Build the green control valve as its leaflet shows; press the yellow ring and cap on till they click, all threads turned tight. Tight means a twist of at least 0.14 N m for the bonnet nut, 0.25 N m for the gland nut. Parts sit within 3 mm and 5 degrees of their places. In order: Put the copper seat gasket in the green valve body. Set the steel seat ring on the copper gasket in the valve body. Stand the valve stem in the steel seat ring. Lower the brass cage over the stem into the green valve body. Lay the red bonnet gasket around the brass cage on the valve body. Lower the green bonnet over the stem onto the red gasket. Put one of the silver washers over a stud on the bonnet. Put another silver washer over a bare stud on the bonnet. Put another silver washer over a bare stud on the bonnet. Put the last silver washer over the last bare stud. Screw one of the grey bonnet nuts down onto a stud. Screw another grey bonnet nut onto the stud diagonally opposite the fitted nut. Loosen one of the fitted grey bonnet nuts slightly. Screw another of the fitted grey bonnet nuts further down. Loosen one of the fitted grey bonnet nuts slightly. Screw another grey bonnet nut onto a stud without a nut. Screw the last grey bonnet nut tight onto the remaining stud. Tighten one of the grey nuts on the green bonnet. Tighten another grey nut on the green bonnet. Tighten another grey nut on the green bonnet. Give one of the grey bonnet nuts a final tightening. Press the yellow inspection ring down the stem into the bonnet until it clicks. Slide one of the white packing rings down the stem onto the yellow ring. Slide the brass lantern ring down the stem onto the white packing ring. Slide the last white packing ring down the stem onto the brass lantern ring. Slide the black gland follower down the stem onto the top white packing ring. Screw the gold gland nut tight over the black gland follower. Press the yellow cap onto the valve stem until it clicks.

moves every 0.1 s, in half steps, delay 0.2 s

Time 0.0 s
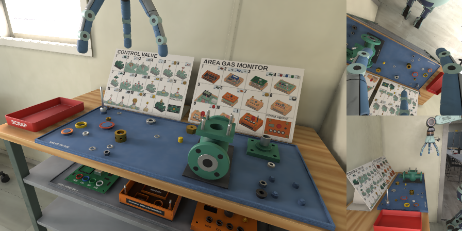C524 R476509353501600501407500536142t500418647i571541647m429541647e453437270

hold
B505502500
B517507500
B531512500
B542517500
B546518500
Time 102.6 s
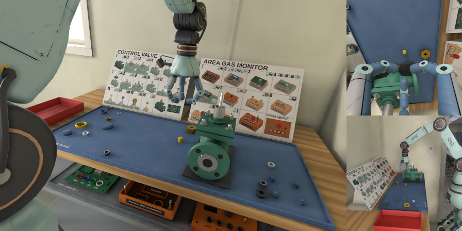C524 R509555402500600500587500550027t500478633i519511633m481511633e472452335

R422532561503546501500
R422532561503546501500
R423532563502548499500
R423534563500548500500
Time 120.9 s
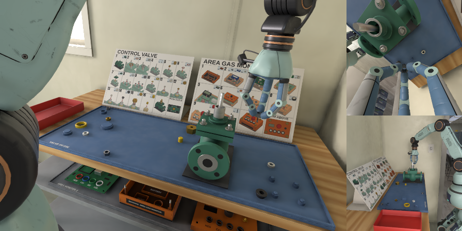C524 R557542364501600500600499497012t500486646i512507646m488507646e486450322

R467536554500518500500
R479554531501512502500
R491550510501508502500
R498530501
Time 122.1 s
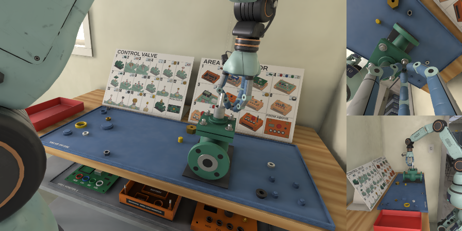C524 R547547379500600500597500477012t500486646i512507646m488507646e484452328

R500514500
R500514500
hold
hold
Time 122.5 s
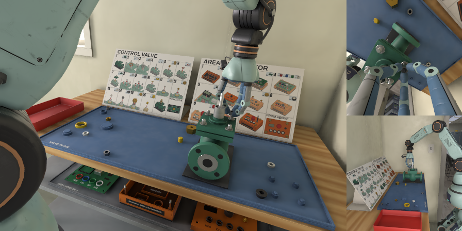C524 R547551379500600500597500477012t500486646i512507646m488507646e486453329

Ri486491491
hold
R498500501500506500500
R498500501500534500500t500511495i487492492m515492492
R498500501500562500500
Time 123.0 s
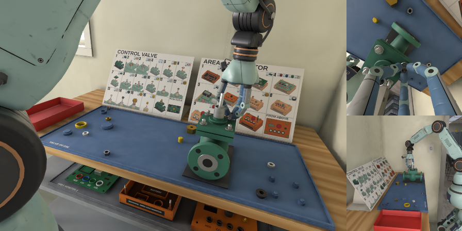C524 R547552379500600500597500477012t500487646i512508646m487507646e486454329

R498500501500578500500t500510495m513491492
R501500502500580500500t500509495
R501500502500580500500
R498500501498574501500t500507497i490495495m510493495
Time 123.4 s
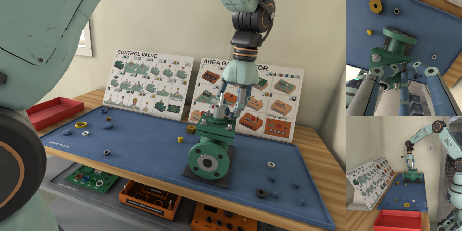C524 R547552379500600500581500441012t500487646i512507646m488508646e486454329

R500500500498550501500t500503499i497498498m503498498
Rt500499500i501501500m499501500
R500500500502484499500t500497500i502502500m497502500
R500500500502454499500t500495500i504502500m496502500
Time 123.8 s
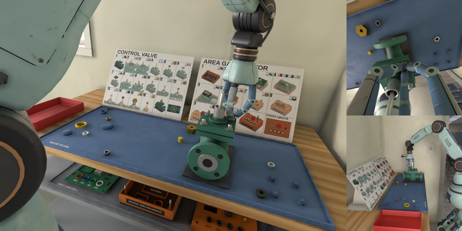C524 R547552379500600500542500409013t500487646i513507646m488508646e486454329

R500500500500426500500t500492500i507504500m493503500
R500500500500404500500t500504500i498498500m503497500
R500500500500396500500t500504500i497498500m503497500
R500500500500400500500i495497500
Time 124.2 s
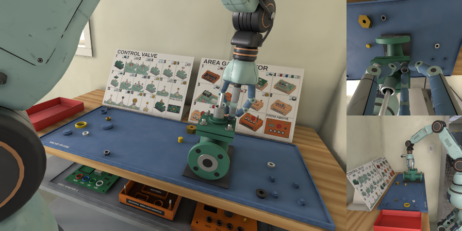C524 R547552379500600500568500426023t500481646i517510646m484511646e486454329

R500500500500428500500t500499500i496498500m500499500
R501500502500466500500t500499500
R501500502500520500500t500501500i499499500m503499499
R500500500500566500500t500506498i495497497m508496497
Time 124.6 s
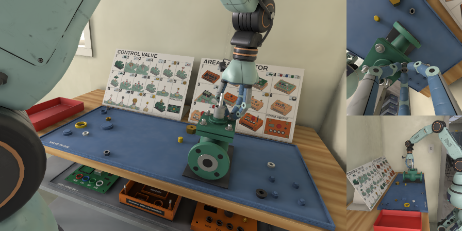C524 R547552379500600500598500482016t500485646i514508646m485508647e486454329

R499500498500592500500t500509496i490494494m512493494
R500500500500600500500t500510495i488494493m514491492
R500500500500598500500i488494493m512491492
R500500500500588500500t500507497i491496495m509493495
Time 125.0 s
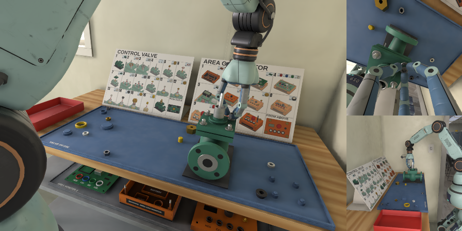C524 R547552379500600500587500450013t500486646i512507646m487508646e486454329

R498500501500558500500t500502499i497498499m503498499
Rt500499500i501501500m499501500
R498500501500484500500t500496500i503502500m497502500
R500500500500454500500t500495500i504502500m495502500
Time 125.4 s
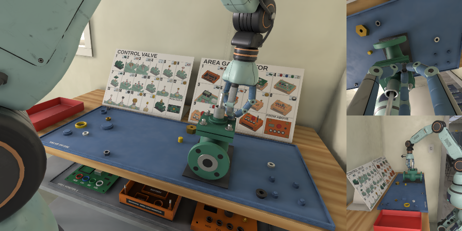C524 R547552379500600500542500409013t500486646i513507646m487509646e486454329

R500500500500426500500t500493500i506504500m493502500
R500500500500406500500t500503501i497499501m503497500
R500500500500394500500t500503501i497499501m504497500
R500500500500400500500t500504500
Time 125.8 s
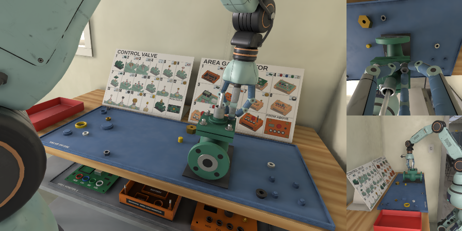C524 R547552379500600500567500426023t500480646i517509646m483511646e486454329

R500500500500428500500t500505500i495497500m500500499
R500500500500466500500t500504498i495497497m505497497
R500500500500520500500t500507496i490494494m510494494
R500500500500566500500m510494495
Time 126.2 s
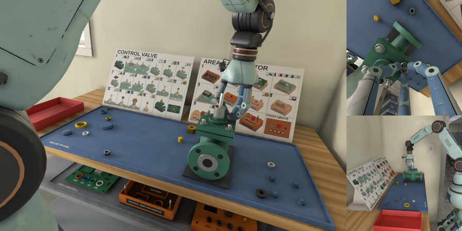C524 R547552379500600500599500487016t500485647i514508647m485509647e486454329

R500498500500590500500t500506497i492496495m509495496
R500498500500600500500t500507497i491495495m510494496
R500498500500598500500t500508496i490495494m511493494
R500498500500590500500t500506497i491496495m508494495
